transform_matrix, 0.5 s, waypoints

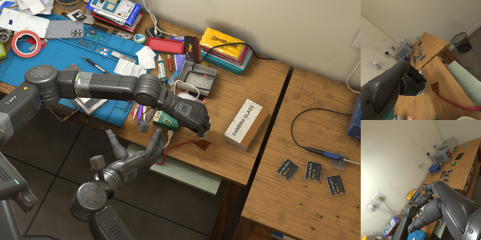R 454 85 373, 31 89 -33, 93 -36 -8, 96, tips 15 -12 123, 21 106 124, 4 106 125, -13 107 122, -28 104 102. L 681 157 71, 32 -14 -94, -66 68 -32, 0, tips 14 -45 123, 21 -56 127, 4 -50 124, -12 -47 122, -28 -49 109. Camera 253 -502 1685, 22 40 -89, 92 -40 5
right matrix: 0.186 0.931 0.314 0.454 0.279 -0.356 0.892 0.085 0.942 -0.079 -0.326 0.373; gripper: 0.096; thumb: 0.015 -0.012 0.123; index: 0.021 0.106 0.124; middle: 0.004 0.106 0.125; ring: -0.013 0.107 0.122; little: -0.028 0.104 0.102
left matrix: -0.684 -0.657 0.317 0.681 -0.718 0.682 -0.138 0.157 -0.125 -0.322 -0.938 0.071; gripper: 0.000; thumb: 0.014 -0.045 0.123; index: 0.021 -0.056 0.127; middle: 0.004 -0.050 0.124; ring: -0.012 -0.047 0.122; little: -0.028 -0.049 0.109

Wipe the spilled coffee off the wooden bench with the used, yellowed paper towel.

right matrix: 0.185 0.931 0.313 0.455 0.278 -0.355 0.892 0.085 0.943 -0.078 -0.325 0.373
left matrix: -0.792 -0.606 0.069 0.685 -0.603 0.761 -0.238 0.136 0.092 -0.230 -0.969 0.025; thumb: 0.017 -0.059 0.117; index: 0.020 -0.042 0.122; middle: 0.005 -0.047 0.123
